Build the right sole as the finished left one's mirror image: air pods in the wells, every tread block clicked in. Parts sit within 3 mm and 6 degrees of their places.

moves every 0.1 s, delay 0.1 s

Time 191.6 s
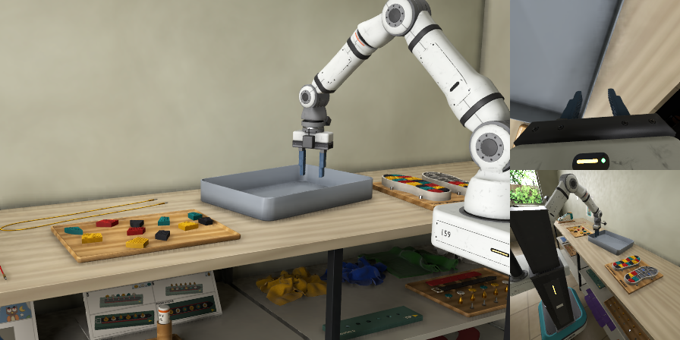C511 R537592720500600501588500453049e590479665

R448500474499511501500
R447500475500510500500
R447500474500510500500
R448500474500510501500
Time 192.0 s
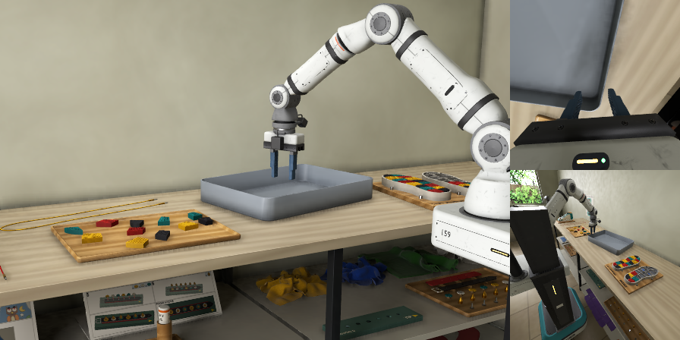C511 R518592711501600500581500442049e582483662

R448500474500511501500
R448500474500511501500
R447500474499510500500
R448502475499510500500
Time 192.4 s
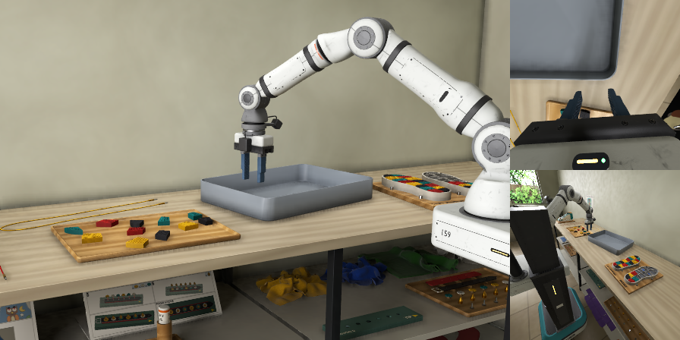C511 R496592701500600500571500430049e570492658

R448504475500510501500
R449511475500511501500
R452517476500511501500
R463525482500510500500
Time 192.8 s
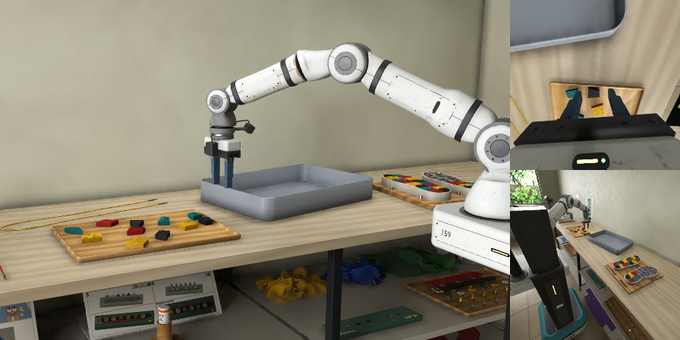C511 R475595690500600500560500420049e558507654

R475527488500509500500
R486525494500508501500
R493520497500506501500
R498513499500504501500
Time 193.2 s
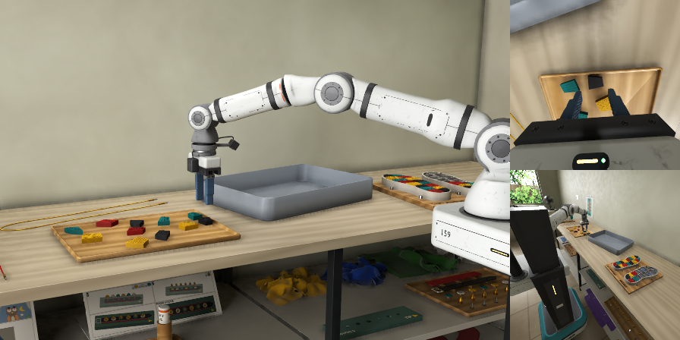C511 R465605686500600500549500413049e549525652

R500508500
hold
R500501500
hold
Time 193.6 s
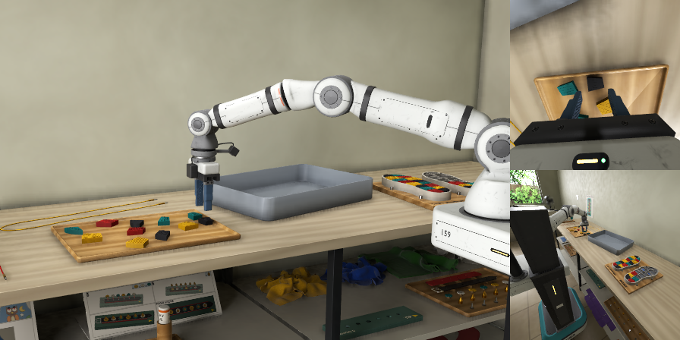C511 R465608686500600500547500412049e549527652

hold
R501507500
R501515500500501500500
R501520500
R501518500
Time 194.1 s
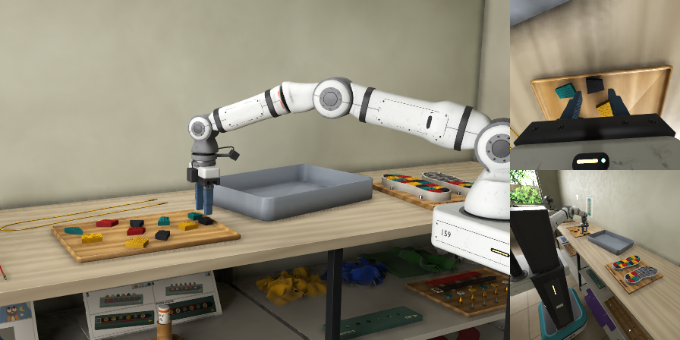C511 R465613686500600500546500411049e548529652

R501512500
R500507500
R500504500
hold
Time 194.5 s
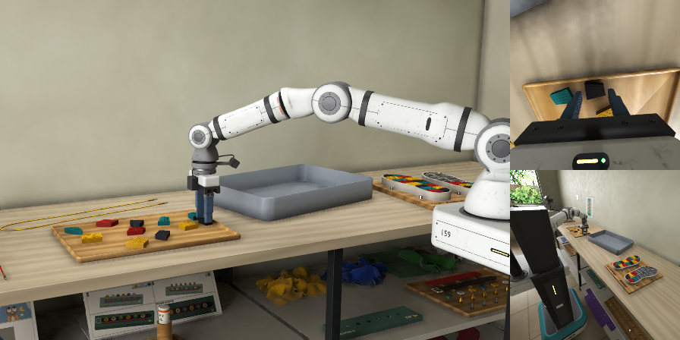C511 R465617686500600500546500411049e548531652

hold
R500499500
R500499500500500500484
hold
R500500500
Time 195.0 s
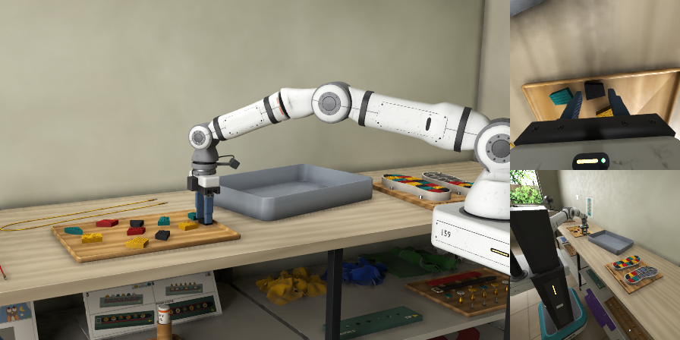C511 R465617686500600500546500411045e548531652

hold
hold
hold
hold
R500500500500500500496
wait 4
R501490500
R502478501500499500500
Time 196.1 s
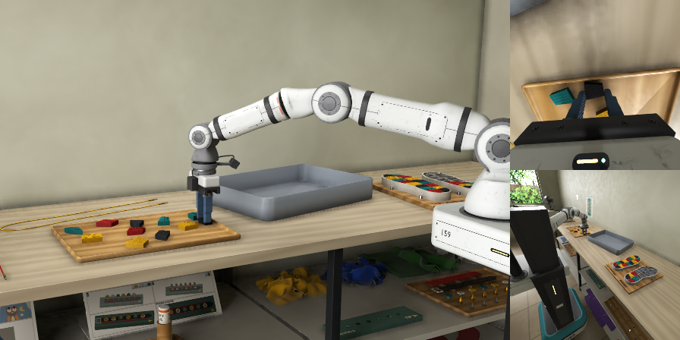C511 R465617686500600500546500411036e548531652

R507464503500497500500
R514458506500495500500
R525457512500492500500
R536462517500491499500
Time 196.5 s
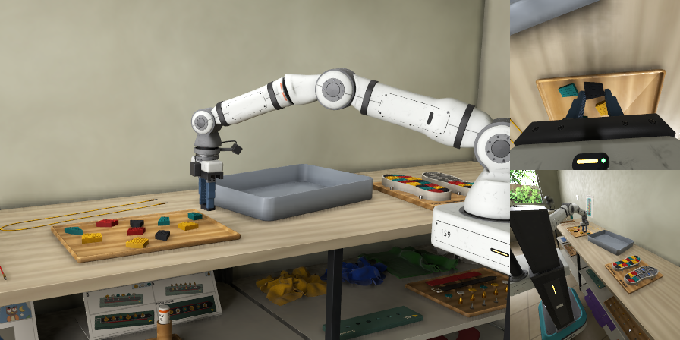C511 R468605687499600500550501413036e551520652

R544472521500490499500
R549483523500490499500
R552492525500490500500
R553497526500491500500
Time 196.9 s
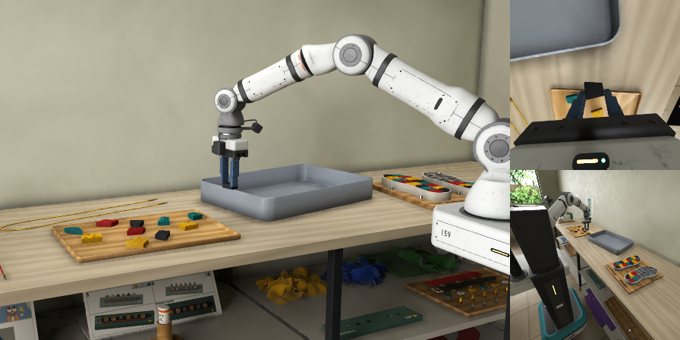C511 R488592696500600500563500422036e566496656

R553499525500491499500
R553500525500490499500
R553500525500490499500
R553500526500490500500
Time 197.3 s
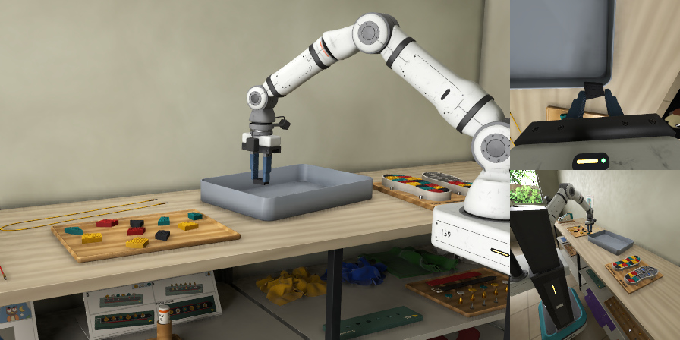C511 R507592705500600500571500430036e574488659

R552500525500490500500
R552500525500491499500
R553499525501491499500
R553499526501490499500
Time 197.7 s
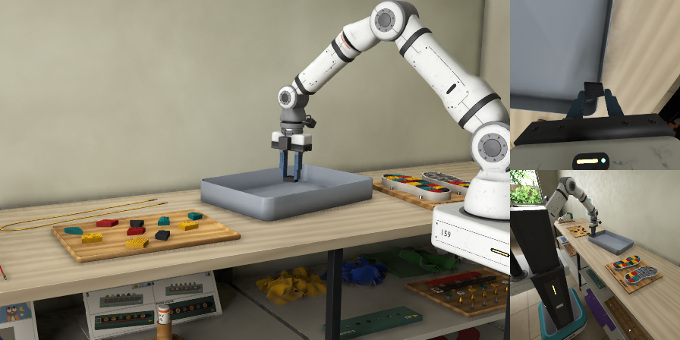C511 R529592715499600500580500441036e586481663

R553499526500490500500
R553500525500491499500
R553500525500491499500
R553500525500490499500
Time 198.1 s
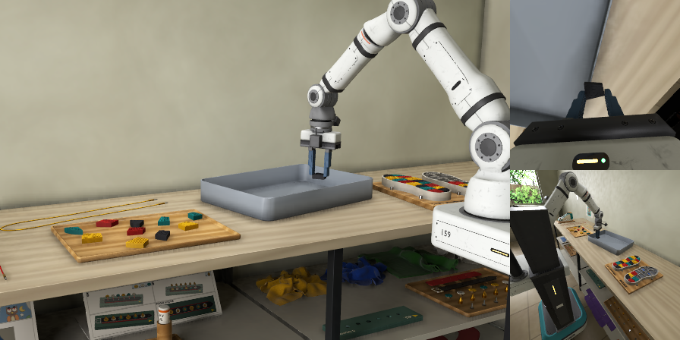C511 R553592726500600500589500454036e600475669

R552500526500490500500
R552500526501490500500
R553500525501490499500
R553500525500490499500
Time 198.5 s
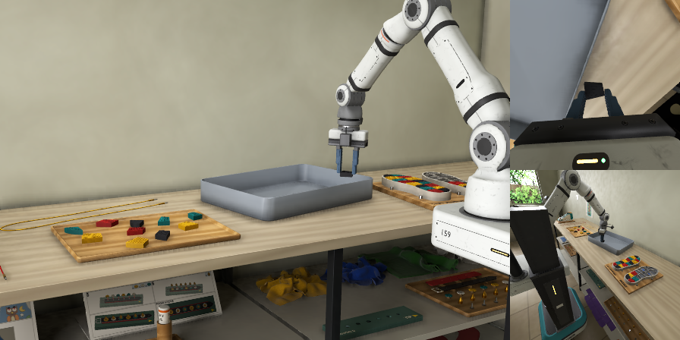C511 R572592735499600500594501465036e608474672

R553500525500491499500
R553500525500491500500
R553499525501490500500
R553500525501490499500
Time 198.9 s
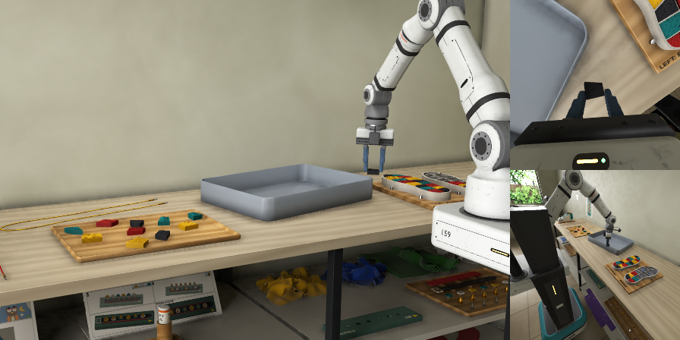C511 R594592745500600500598500479036e618474677

R552500525500491499500
R552500525500491499500
R553499526500490500500
R553500525501490499500
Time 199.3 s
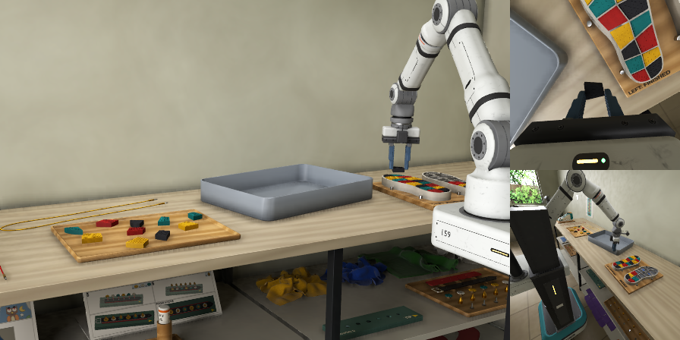C511 R619592756500600500600500494036e631477684

R553500525501490499500
R552500525500490499500
R553500525500491500500
R553500525500491500500
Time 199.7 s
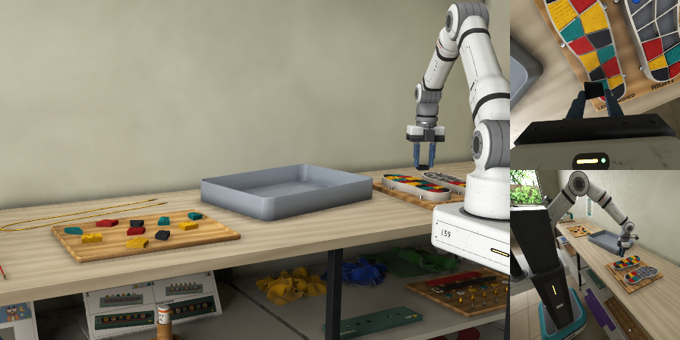C511 R638592765500600500600500507036e638481688

R552500525501490500500
R552502525501490499500
R552506524500490499500
R550510523500491499500
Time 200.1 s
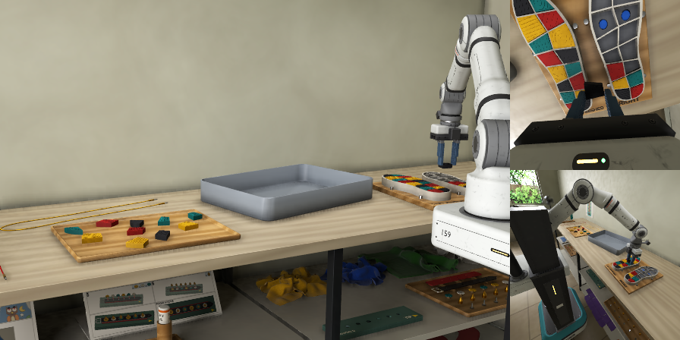C511 R660592775499600500598501521036e649489694

R541516520501491500500
R531520515501491500500
R518520509500492499500
R510517505500494499500
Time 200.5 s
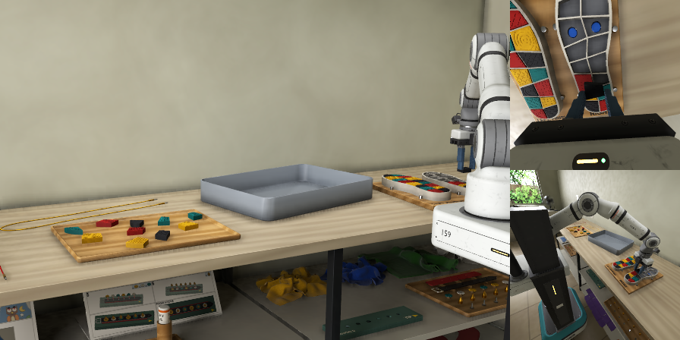C511 R679600784499600500594501535036e659503702

R503512502
R501508500501499500500
hold
hold
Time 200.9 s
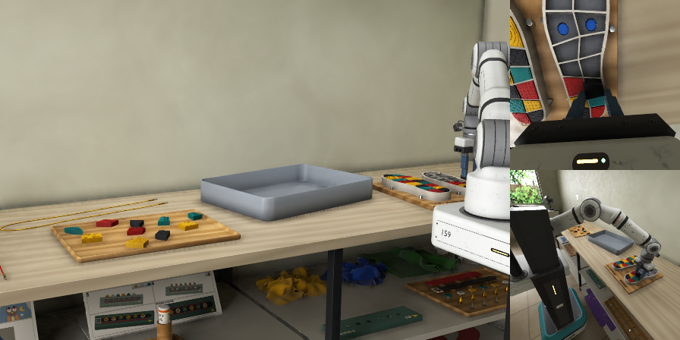C511 R680604785500600500592500539036e660505703

hold
hold
R499503501500499500500
R498505502
R498506502
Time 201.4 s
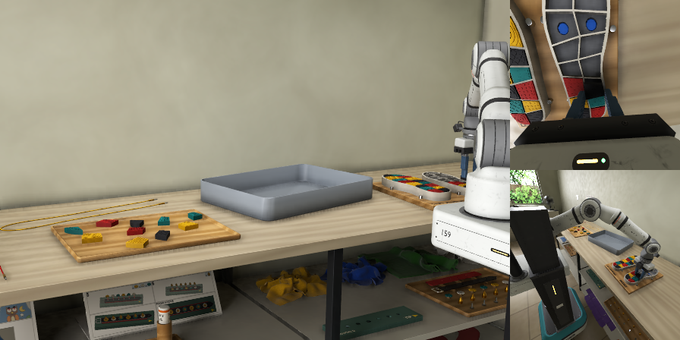C511 R680605785500600500592500539036e660505703

R499506501
R500507500
R500507500
hold
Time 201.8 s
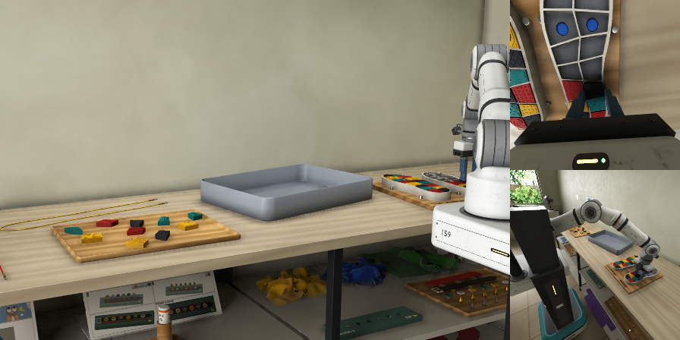C511 R680607785500600500592500540036e660507704

hold
hold
hold
R500500500500500500510
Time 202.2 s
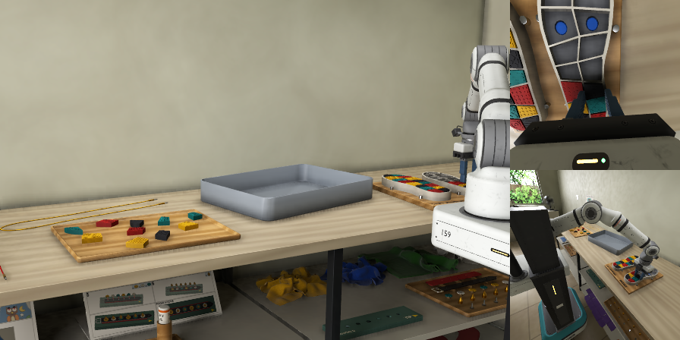C511 R680608785500600500592500540036e660508704

R500500500500500500507
hold
hold
hold
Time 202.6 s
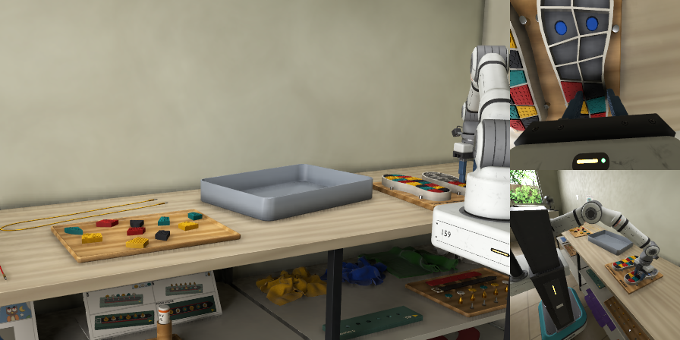C511 R680608785500600500592500540043e660508704

R498498503
R497497506
R497497505
hold
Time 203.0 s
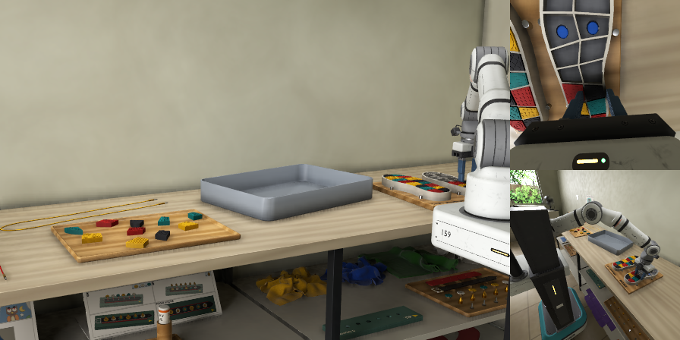C511 R679608787500600500592500540043e660508705

hold
hold
R499500500500500500470
R499501499
R499503499
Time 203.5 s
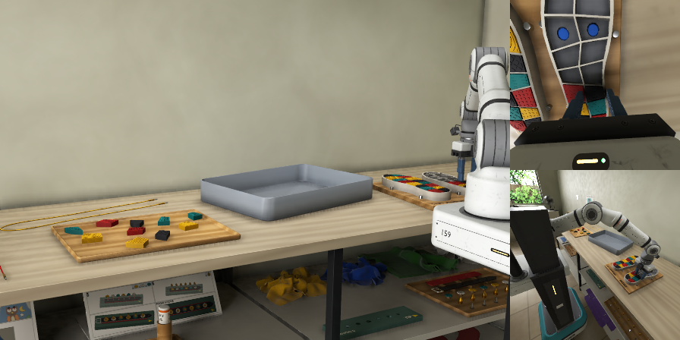C511 R679608787500600500592500540040e659509705

R499506500
R499509500
R500513500
R500514500
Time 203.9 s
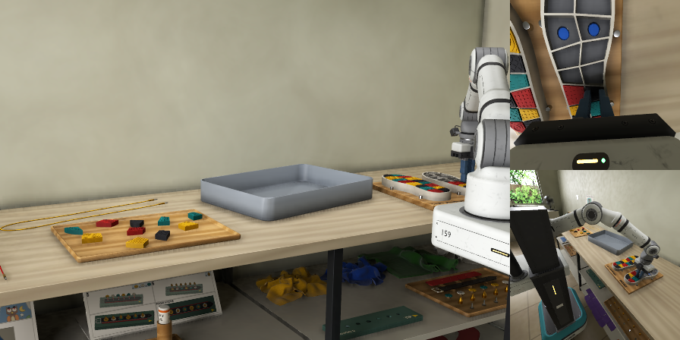C511 R678609787500600500592500540015e659509705

R500514500
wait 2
R499503500500500500534
R497492499
R490476496500503500500
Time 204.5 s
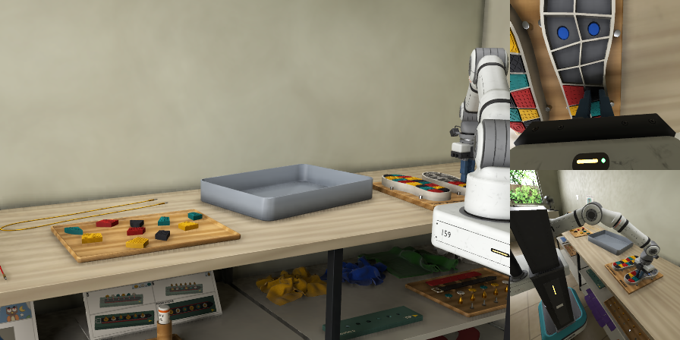C511 R678609787500600500592500540017e659509705

R483462493500505500500
R474464490500508500500
R466474487500510500500
R460483485500511500500
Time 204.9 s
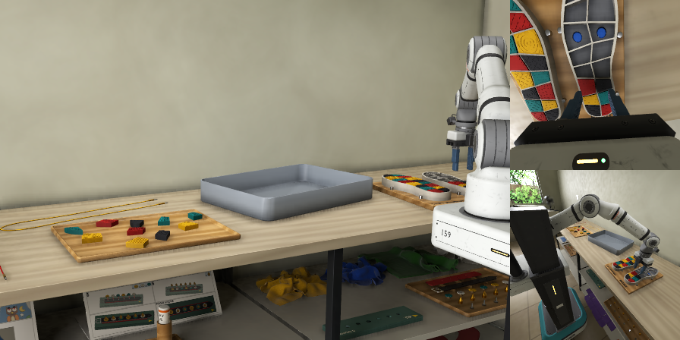C511 R670596784500600500595500532049e653497699

R460490484500510500500
R474496490
R490499496499502501500
hold
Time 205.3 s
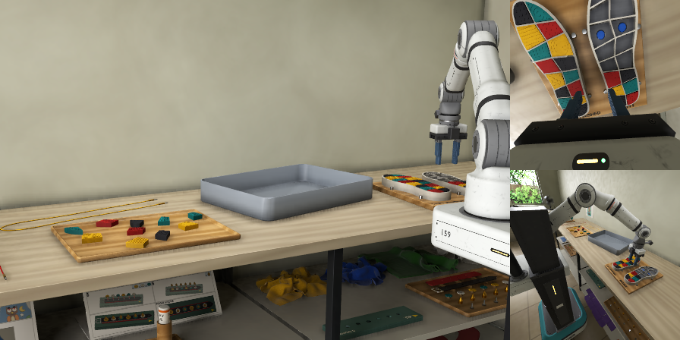C511 R657592779501600500598499521049e648491696

hold
R499500500500500500500 B501500500
B508500500
B521500501
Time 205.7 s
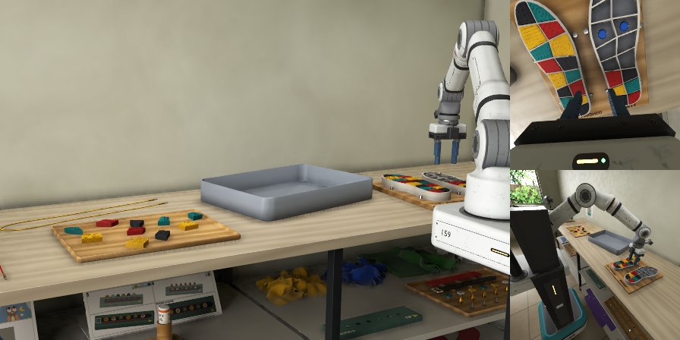C511 R657592779500600500598500521049e648491696

B535500502
B544500502
B546500503
B543500504
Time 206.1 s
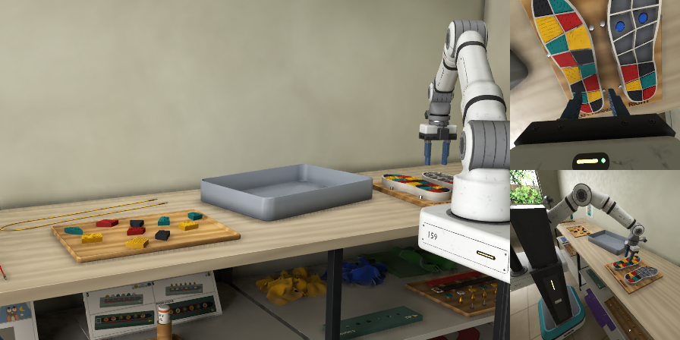C511 R646592773500600500598500521049e637491690

R501500500 B534500504
B520500504
hold
hold
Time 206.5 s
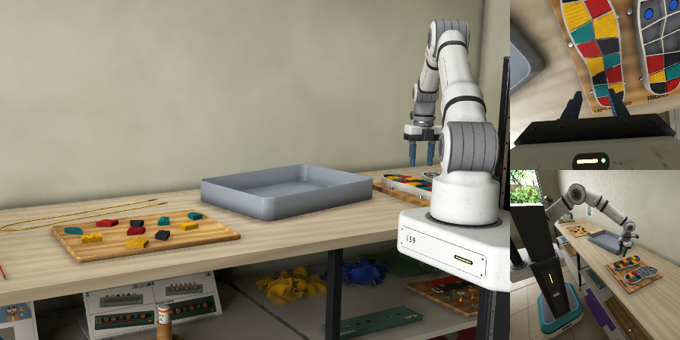C511 R633592766500600500598500521049e624491684

hold
hold
hold
hold
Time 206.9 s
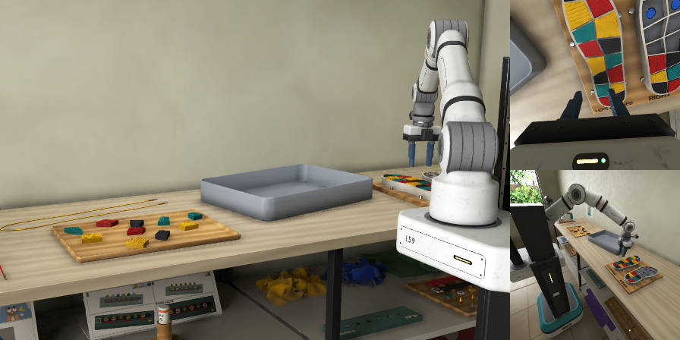C511 R633592766500600500598500521049e624491683

hold
R498500499 B500500500
R490500496
R480499492500501500500
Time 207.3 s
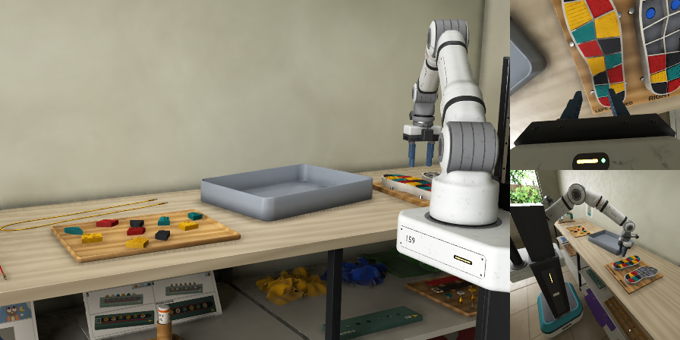C511 R633592766500600500598500521049e624491683

R467499487500503500500
R458500484500505500500
R450500481500506500500
R447500479500507500500
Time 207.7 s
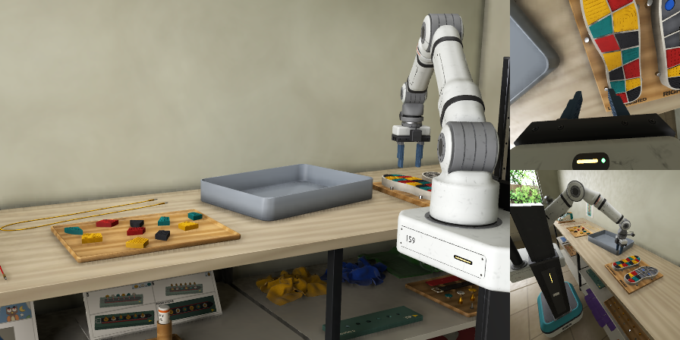C511 R621592762500600500599500517049e618487681

R446499478500508500500
R446499479500509500500
R445500479500509501500
R445500479500508501500
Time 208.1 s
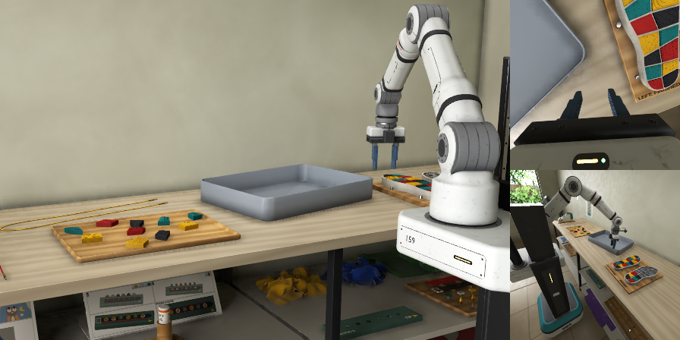C511 R599592753501600500600499506049e607482676

R446500478499508501500
R446500479499508500500
R446500479500509500500
R445499479500509501500
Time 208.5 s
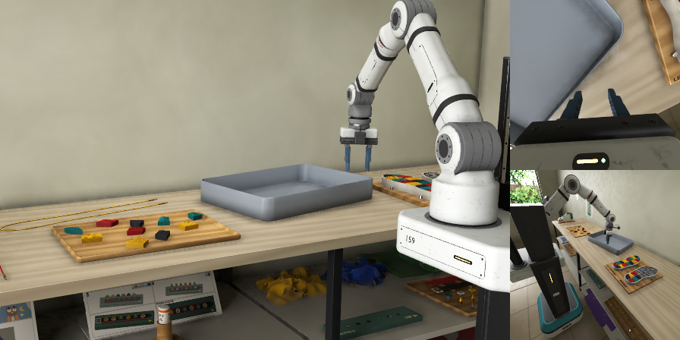C511 R574592744501600500600499493049e594480670

R445499478500508501500
R446500478499508501500
R445500479500508500500
R445500479500508500500
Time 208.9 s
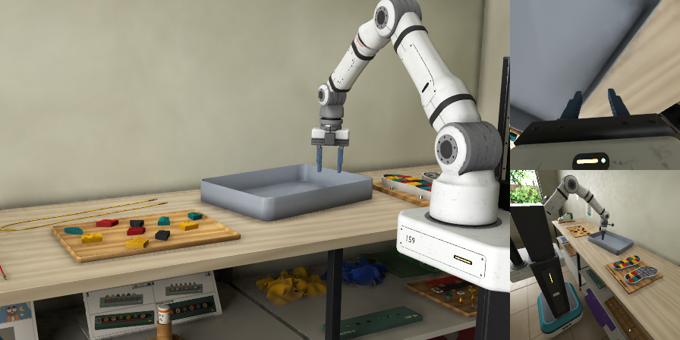C511 R554592736500600500598500482049e586480667

R445500479500508501500
R446500478499509501500
R446500479500509501500
R446500479500508500500
